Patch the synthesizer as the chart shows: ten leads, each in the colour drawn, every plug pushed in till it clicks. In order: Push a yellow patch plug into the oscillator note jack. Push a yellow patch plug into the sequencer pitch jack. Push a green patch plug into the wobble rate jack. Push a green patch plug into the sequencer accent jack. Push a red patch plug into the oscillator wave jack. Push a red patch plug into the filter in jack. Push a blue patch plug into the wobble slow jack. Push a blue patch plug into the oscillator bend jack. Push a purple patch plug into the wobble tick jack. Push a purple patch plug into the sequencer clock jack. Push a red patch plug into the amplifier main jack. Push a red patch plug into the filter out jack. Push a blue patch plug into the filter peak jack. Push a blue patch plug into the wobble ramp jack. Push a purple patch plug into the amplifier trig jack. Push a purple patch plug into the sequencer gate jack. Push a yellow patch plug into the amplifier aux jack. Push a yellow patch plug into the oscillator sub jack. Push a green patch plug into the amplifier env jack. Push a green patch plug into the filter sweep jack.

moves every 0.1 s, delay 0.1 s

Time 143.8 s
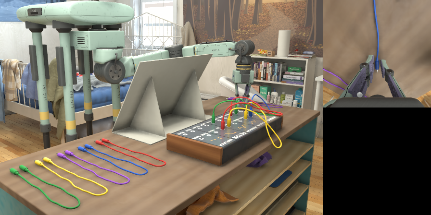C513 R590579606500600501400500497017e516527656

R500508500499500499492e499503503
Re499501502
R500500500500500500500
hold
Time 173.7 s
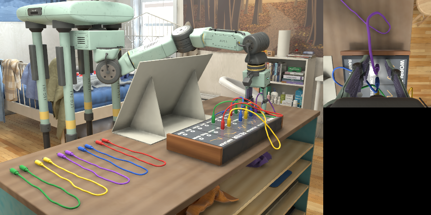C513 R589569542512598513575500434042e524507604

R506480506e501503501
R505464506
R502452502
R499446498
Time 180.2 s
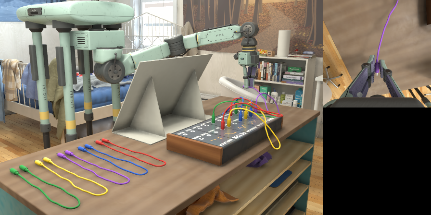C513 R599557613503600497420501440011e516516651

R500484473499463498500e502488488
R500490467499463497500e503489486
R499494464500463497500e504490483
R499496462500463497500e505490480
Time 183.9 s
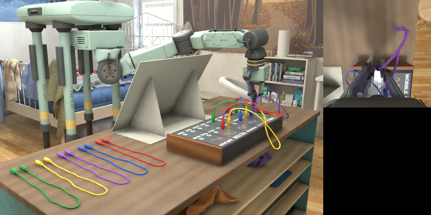C513 R592565555512598513575500434011e526511615

hold
hold
hold
R499498499e499496499
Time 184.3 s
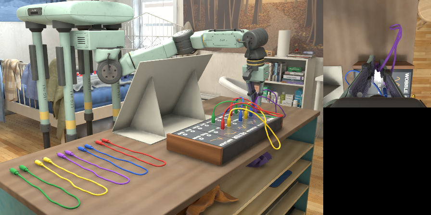C513 R591565555512598514575500434010e526510615

R500489500e497493498
R500476500e496489496
R500460500e494485492
R498449498e492480487
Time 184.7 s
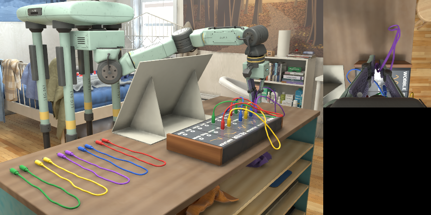C513 R591561555512598513575500434010e525508614

R491448486e491480479
R481455471500500500500e491482473
R471473456e493488471
R465490449e495494471
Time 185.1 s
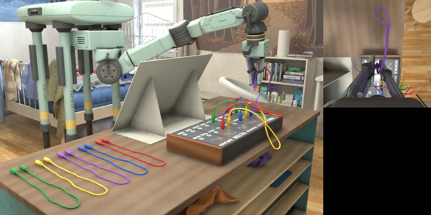C513 R588541549512599513575500434010e521500607

R462500445e496497470
R461503443e495500467
R464513447e497504469
R468525452e499509473
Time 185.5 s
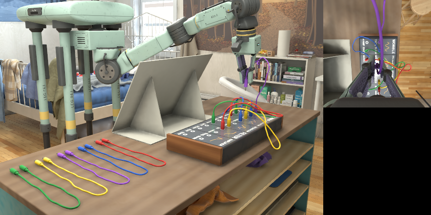C513 R573538527512598513575500434010e519498594

R478540466e504514485
R487547481e508518497
R495543493e509517504
R498531498e507512505
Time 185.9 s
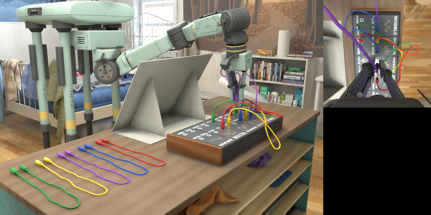C513 R563552513512598514575500434010e520503587

R500515500e503505503
hold
hold
hold
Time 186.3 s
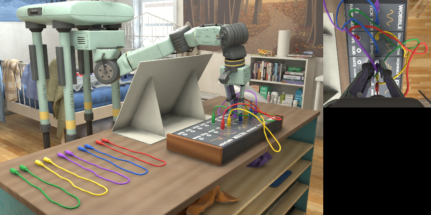C513 R562561512512598513575500434010e522507588

hold
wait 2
R500489500
R500478500
R500471500
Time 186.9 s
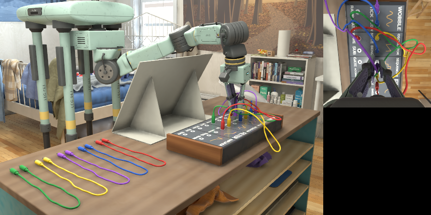C513 R562558512512598513575500434010e521506588

R500474500
R500484500
hold
hold
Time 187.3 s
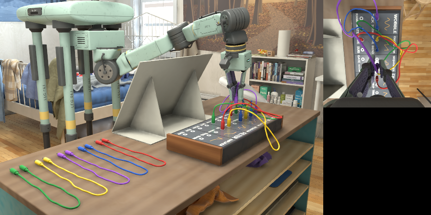C513 R562549512512598513575500434010e520503586

hold
hold
hold
hold
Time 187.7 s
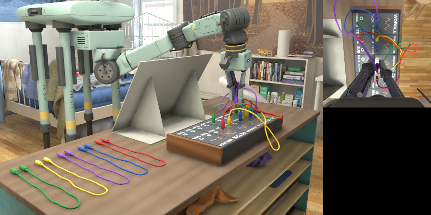C513 R562550512512598513575500434010e520503586

hold
hold
R500502500
R500511500
R500522500e504506503
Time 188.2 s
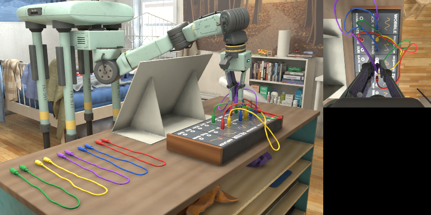C513 R562550512512598513575500434010e520503586

R501528500e505508504
R500525500e505508504
R500516500
hold
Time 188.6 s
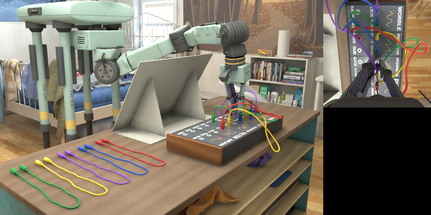C513 R562560512512598513575500434010e521506588

hold
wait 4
R500502500502500499500
R500505500505500498500
R499507500505500498500
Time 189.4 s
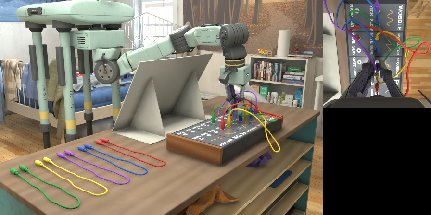C513 R562561512512598514575500434010e522507588

R499507500
R500507500
R501507500
R500508500
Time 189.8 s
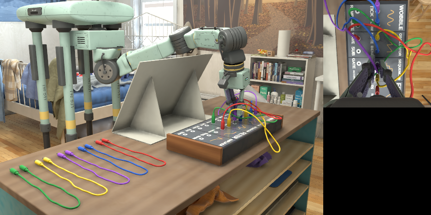C513 R562564512514597518575501434010e522508585

R500509500
R500508500
R500508500
R500510500501500500500
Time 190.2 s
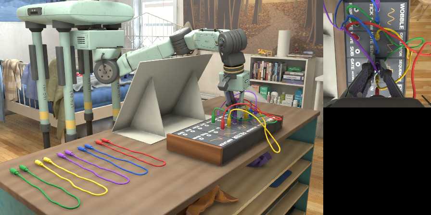C513 R562565512514597518575501434010e522509586

R500511500
R500511500
R500509500
R500509500
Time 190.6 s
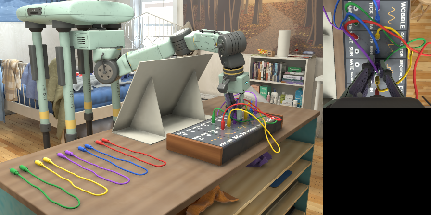C513 R562566512515597518575501434010e522509585

R500511500
R500512500
hold
R500513500
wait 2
R501504500
R501506500500500501531
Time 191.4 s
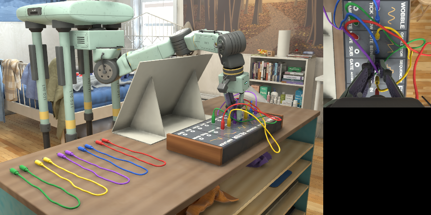C513 R562566512515597518575501434010e522509585

R500507500
hold
hold
hold
